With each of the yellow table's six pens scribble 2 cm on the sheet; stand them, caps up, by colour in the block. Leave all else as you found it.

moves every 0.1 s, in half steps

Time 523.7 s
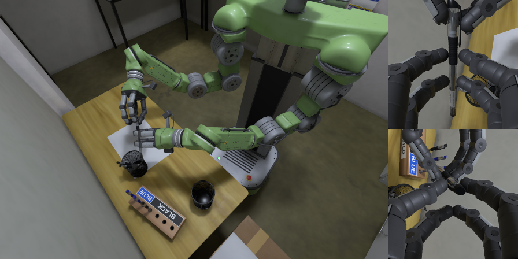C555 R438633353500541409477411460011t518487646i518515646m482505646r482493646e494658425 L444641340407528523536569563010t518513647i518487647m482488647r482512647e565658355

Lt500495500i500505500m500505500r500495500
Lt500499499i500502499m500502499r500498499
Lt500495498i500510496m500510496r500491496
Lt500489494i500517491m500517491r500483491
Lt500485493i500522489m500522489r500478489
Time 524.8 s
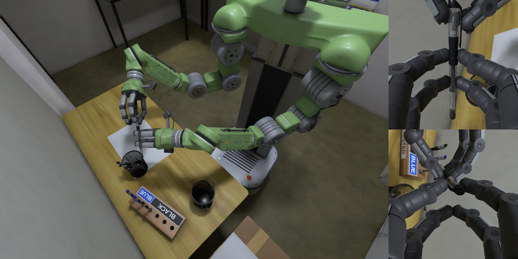C555 R438633353501541409477411460011t518487646i518515646m482505646r482493646e494658425 L444641340407528523536569563004t518510646i518490646m482492646r482509646e565658355

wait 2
Lt500493497i500511496m500510496r500490496
Lt500501500i500501500m500501500r500499500
Rt500505498i500496499 Li500499500m500499500r500501500
Lt500501500i500499500m500499500r500501500
Lt500501499i500498499m500499499r500501499
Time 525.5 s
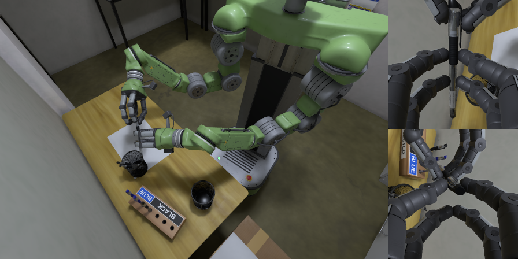C555 R438633353500541409477411460011t518487646i518515646m482505646r482493646e494658425 L444641340407528523536569563008t518512646i518488647m482489647r482511647e565658355

Lt500502499i500498499m500498499r500502499
Lt500507500i500494500m500492500r500507500
hold
Lt500504501
hold
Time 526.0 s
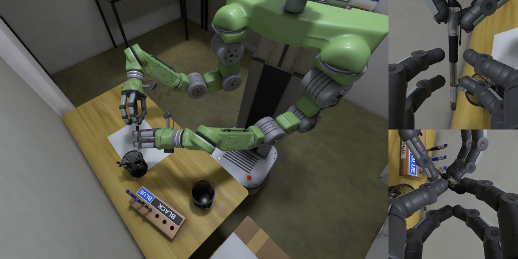C555 R438633353500541409477411460011t518487646i518515646m482505646r482493646e494658425 L444641340407528523536569563021t518519646i518482647m482482647r482518646e565658355

hold
hold
hold
hold
hold
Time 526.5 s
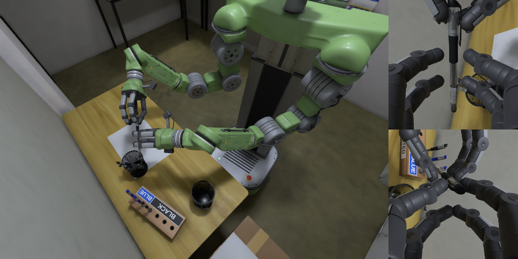C555 R438633353501541409477411460011t518487646i518515646m482505646r482493646e494658425 L444641340407528523536569563021t518518647i518482647m482481647r482518646e565658355

hold
hold
hold
hold
hold
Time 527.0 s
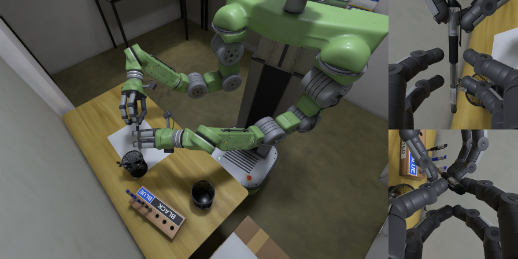C555 R438633353501541409477411460011t518487646i518515646m482505646r482493646e494658425 L444641340407528523536569563021t518518647i518482647m482481647r482518646e565658355

hold
L504500501503498500500
hold
L504498501503498500500
L504496501503498500500t500497500i500503500m500503500r500498500
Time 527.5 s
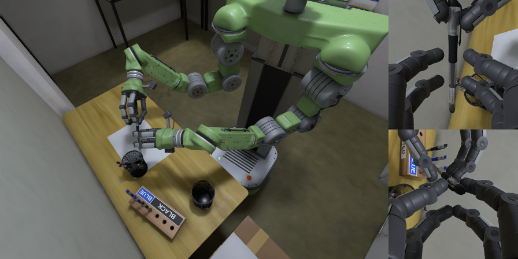C555 R438633353501541409477411460011t518487646i518515646m482505646r482493646e494658425 L444641340407528522536567565021t518518647i518482647m482481647r482518646e566658355

L501498501t500495500i500505500m500505500r500495500
Lt500495500m500505500
Lt500495500i500505500m500505500r500495500
Lt500495500i500505500m500505500r500495500
Lt500495500i500505500m500505500r500495500
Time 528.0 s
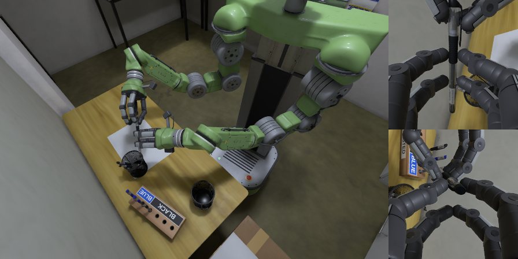C555 R438633353501541409477411460011t518487646i518515646m482505646r482493646e494658425 L444641340407528522536567565008t518512647i518487647m482488647r482512647e566658355

Lt500499500i500501500m500505500r500495500
Lt500496498i500505498m500504498r500497498
Lt500491496i500513494m500512494r500489495
Lt500485493i500521490m500520490r500482491
Lt500484492i500522489m500521489r500479490
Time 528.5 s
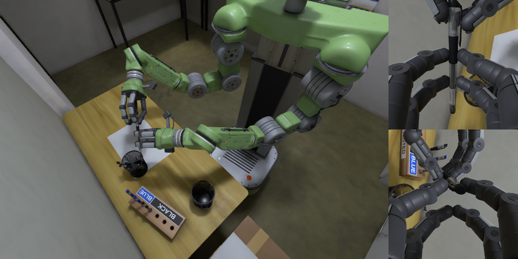C555 R438633353501541409477411460011t518488646i518515646m482505646r482493646e493658425 L444641340407528522536567565005t518510647i518489646m482490646r482510646e566658355

Lm500520490
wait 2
Rt500502499i500498500m500496499r500504499
R503498503t500499500i500499500m500499500r500501500
Ri500501500m500501500r500499500
Rt500498500i500502500m500502500r500498500e494502500
R504498501501502496500t500498500i500502500m500502500r500498500
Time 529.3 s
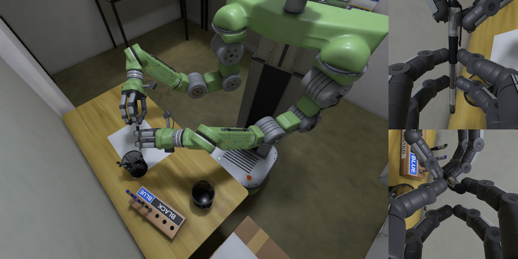C555 R438633353501541409477411460014t518486646i518517647m482507647r482492647e493659425 L444641340407528522536567565005t518510646i518489646m482490646r482510646e566658355

R504498501502506489500t500497500i500503500m500503500r500497500
R504500501503512481500t500496500i500504500m500509500r500491500
R506500503506516476500i500503500m500511500
R506500503507518474500i500501500m500509500r500493500
R506500503507518471500i500498500
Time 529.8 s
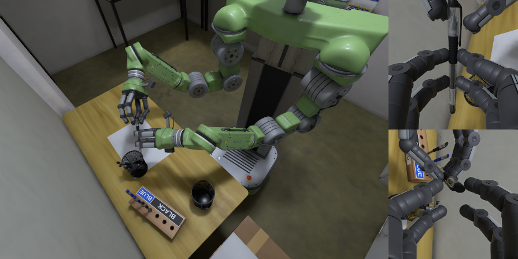C555 R439633353498545411456419460023t518482646i518521647m482517647r482483647e495657425 L444641340407528522536567565005t518510646i518489646m482490646r482510646e566659355

R506500503507520471500
R506500503507520471500
R507500501507518471500
R507500501507518471500t500500501
R507500501507518471500
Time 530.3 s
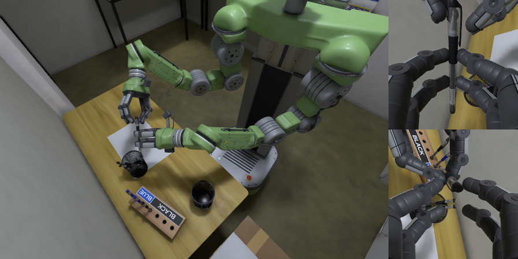C555 R440634354496552415429438466021t518481646i518518647m482518647r482482647e497653425 L444641340407528522536567565005t518510646i518489646m482490646r482510646e566659355

R507498501507520471500
R506498503507520471500
R506498503507518471500
R507498501507518471500
R510498501507518471500
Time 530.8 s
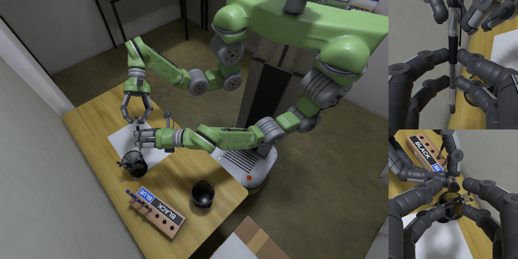C555 R441634354496559419410463477021t518482647i518518647m482518647r482482647e495652423 L444641340407528522536567565005t518510646i518489646m482490646r482510646e566659355

R510498501507518471500
R507498501507520471500
R507498501507520471500
R507496501507518471500
R507496501506518470500
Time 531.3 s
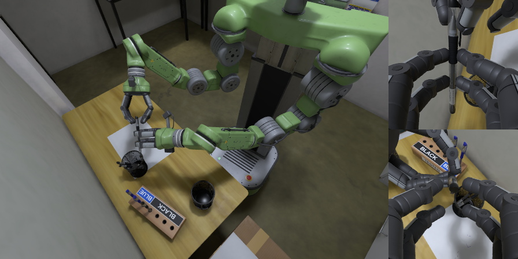C555 R442634355499565424401490493021t518482647i518518647m482518647r482482647e493649421 L444641340407528522536567565005t518510646i518489646m482490646r482510646e566659355

R507496501506520473500
R508498500506520473500
R508496500506516473500
R507496501506512478500
R504498501504510487500
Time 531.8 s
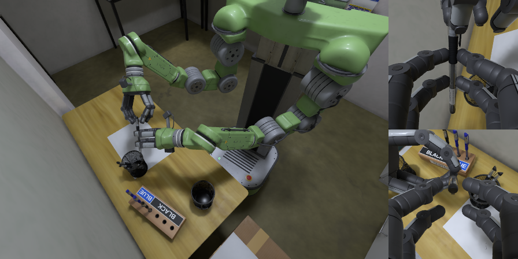C555 R443634355504569427401515509021t518482647i518518647m482518647r482482647e491646420 L444641340407528522536567565005t518510646i518489646m482490646r482510646e566659355

hold
hold
R503498500500500500500
hold
hold
Re475518491
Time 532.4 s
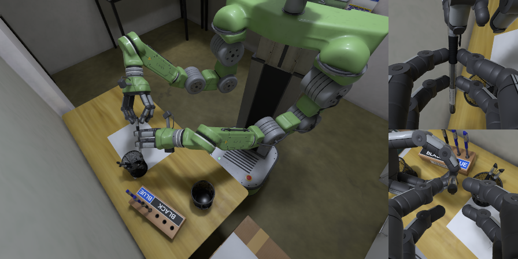C555 R443634355504569428402517511021t518482647i518518647m482518647r482482647e491646420 L444641340407528522536567565005t518510646i518489646m482490646r482510646e566659355

R503496500t500504500i500497500m500497500r500503500
Rt500506500i500495500m500494500r500505500
R504496501t500506500i500495500
Rt500506500i500495500m500494500r500505500e481512494
Rt500506500i500495500m500494500r500505500e481512494
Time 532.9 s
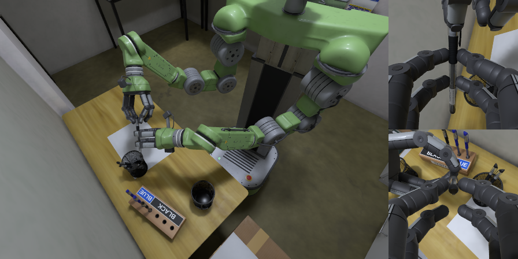C555 R444634355504569428402517511009t518489647i518513647m482512647r482487647e490647419 L444641340407528522536567565005t518510646i518489646m482490646r482510646e566659355

R501498501t500504500i500495500m500494500r500505500
Rt500500499i500499500m500494500r500505500
Rm500495500r500505500
Rr500505500
Rt500511496i500486494m500489494r500511495
Rt500520491i500474487m500478486r500521487
Rt500525487i500466480m500469479r500529480
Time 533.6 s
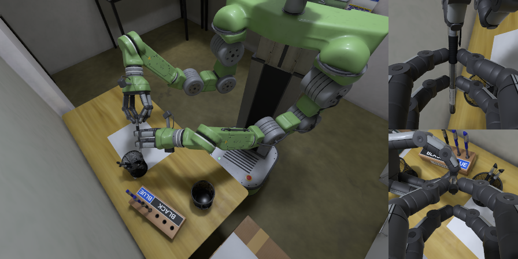C555 R443634355504569428402517511006t518490647i518512647m482505647r482494647e489648419 L444641340407528522536567565005t518510646i518489646m482490646r482510646e566659355

hold
Rm500471481r500528482
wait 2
L503502497
L504506493
L504508490
L504512487
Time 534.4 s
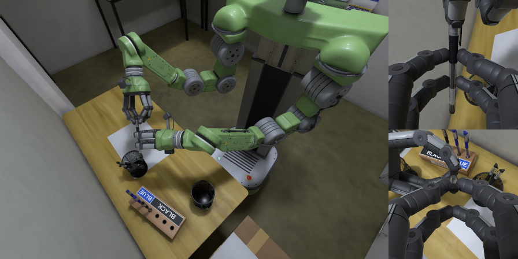C555 R443634354504569428402518511004t518491647i518511647m482504645r482495645e489648419 L444642339407527522535567565005t518510646i518489646m482490646r482510646e566659355

L504514487
L505516486
hold
L503498497
hold
hold
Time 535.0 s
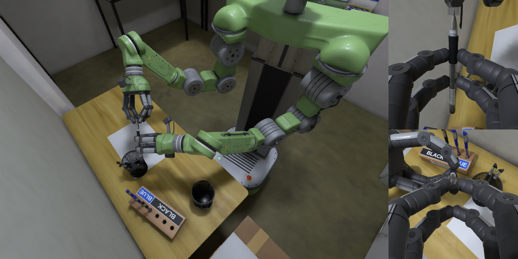C555 R443634355504569428402517511004t518491646i518511647m482504645r482495645e489648419 L444644337407528522536567565005t518510646i518489646m482490646r482510646e566660354

Rt500522489i500469482m500473483r500526484 L503504494
Rt500520490i500471484m500475485r500524486 L504512487
Rt500519491i500472485m500477486r500522487 L503518481
Rt500518491i500474486m500478487r500521488 L505520483
Rt500517492i500475487m500479488r500520489 L510518504493502502500
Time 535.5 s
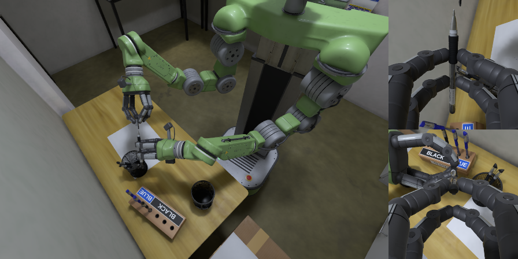C555 R443634355504569428402517511004t518491647i518511647m482504646r482494645e489648419 L444648333407528522536567565005t518510646i518489646m482490646r482510646e566661353

L517514532483506504500
Ri500476488m500480489 L526520561468510506500
Rr500519490 L531530582458514508500i500521490m500519491r500479489
Rt501516492 L529538591451518510500
L522540590447520511500
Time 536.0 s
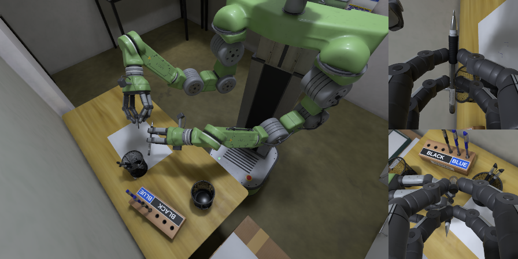C555 R443634355504569428402517511004t518491647i518511647m482504646r482494646e489648419 L450656350407530523536586537005t518510646i518489646m482490646r482510646e574669361

Ri500477488m500481489 L514542583445520510500
L504542576445520510500
L494542567445522513500
L485542559445522513500
L474540549447522511500
